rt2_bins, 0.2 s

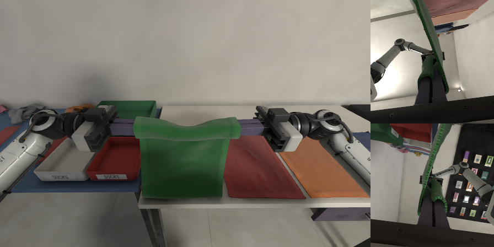R 457 -78 1084, -1 100 -3, -100 -1 -3, 3. L 456 70 1085, 0 -100 -4, 100 0 4, 3. Base. Head 0 34. Camera 159 0 1302, 83 0 -56, 0 -100 0

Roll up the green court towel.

0 143 128 115 124 128 128 255 143 127 115 130 128 127 255 128 128 128 128 128
